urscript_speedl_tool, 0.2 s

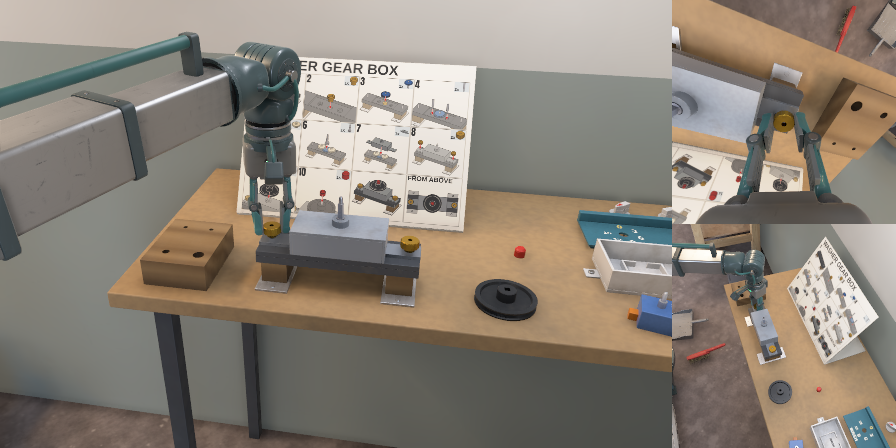R -89 416 783, 0 100 0, -98 0 -21, 26. Camera 507, 1 47 88, 100 -2 0

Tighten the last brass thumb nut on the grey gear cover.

speedl(in_tool([0.003, 0.002, 0.001, 0.00, 0.00, 2.04]), a=5)
rq_move(255)
